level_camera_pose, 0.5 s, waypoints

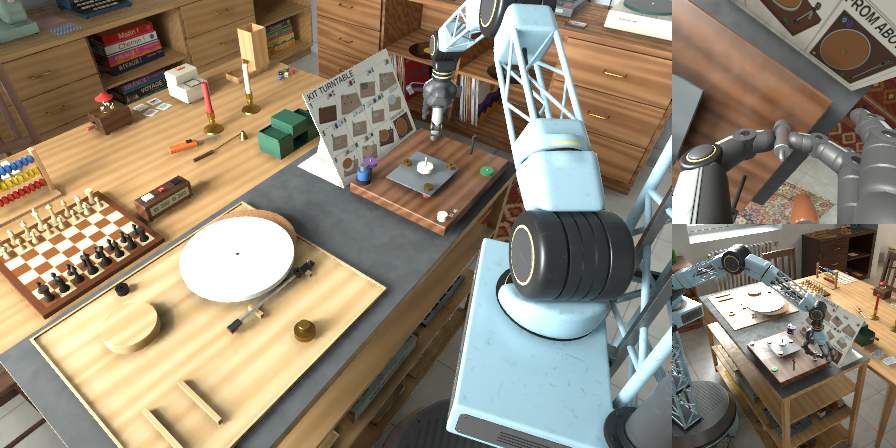R 311 805 1346, 0 100 0, 15 0 99, 12, tips 0 -21 158, 30 95 176, 0 14 160, -30 95 176. Base. Camera 1709, -1 67 74, 100 1 0
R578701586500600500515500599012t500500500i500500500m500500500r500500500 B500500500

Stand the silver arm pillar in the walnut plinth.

R578702586500600500516500599000t500508497m500485491r500501500
